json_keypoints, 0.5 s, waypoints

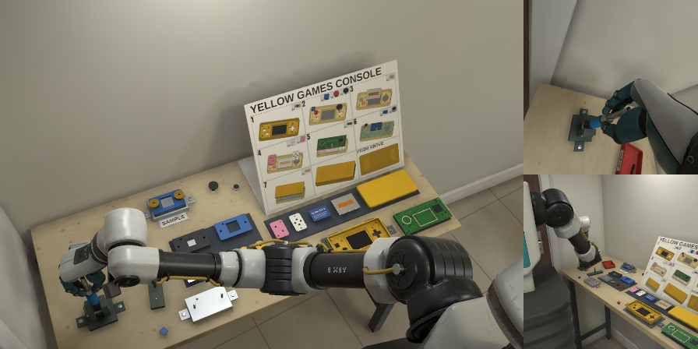R 562 -429 940, 0 0 -100, 99 -16 0, 9, tips 15 34 124, 24 58 125, 6 58 125, -10 43 56, -22 42 51. Base. Camera 361 111 1993, -16 -57 -80, -97 22 4
{"arm": {"points": [561.8, -428.9, 1059.6, 548.2, -426.5, 939.6, 576.4, -431.0, 939.7], "thumb": [15.1, 34.3, 123.9], "index": [23.5, 57.9, 125.0], "middle": [6.0, 57.9, 125.1], "ring": [-10.0, 42.9, 56.0], "little": [-22.0, 42.0, 51.0]}, "base": [0.0, 0.0, 0.000]}

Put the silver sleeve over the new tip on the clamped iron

{"arm": {"points": [563.4, -429.1, 1057.4, 557.4, -420.3, 937.4, 568.6, -436.8, 937.3], "thumb": [16.2, 47.0, 119.9], "index": [21.7, 50.1, 122.0], "middle": [6.3, 52.1, 122.9], "ring": [-10.1, 43.1, 56.0], "little": [-21.7, 42.0, 50.9]}}
